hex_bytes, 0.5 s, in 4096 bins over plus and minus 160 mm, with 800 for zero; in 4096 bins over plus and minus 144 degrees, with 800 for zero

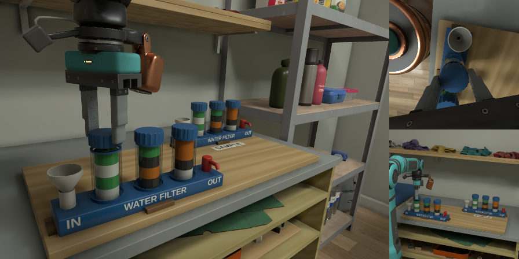R -136 111 389, 0 100 0, -87 0 50, 49. Camera 267, 1 25 97, 100 -5 0

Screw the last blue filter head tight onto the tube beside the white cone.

8007FE8188028009E3A0D
